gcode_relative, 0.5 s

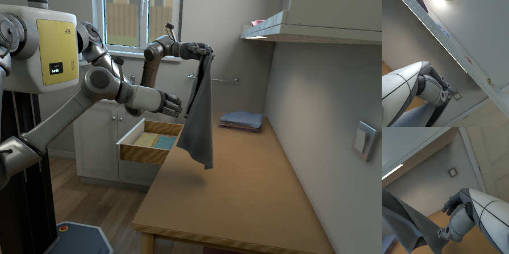R 567 -117 1151, 33 84 -42, 93 -37 0, 43, tips 14 22 134, 25 80 136, 6 81 135, -12 81 131. L 665 80 1310, 53 -84 -11, -85 -53 0, 0, tips 17 -43 134, 26 -54 136, 3 -51 135, -12 -51 131. Base. Camera 735 -912 1363, -11 94 -33, 99 14 8

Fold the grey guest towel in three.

T1 G91 G1 X0.5 Y-3.5 Z-9.7 A0.0 B0.0 C0.0 S43.0
T2 G91 G1 X39.2 Y15.9 Z-3.7 A0.8 B0.3 C-0.6 S0.0
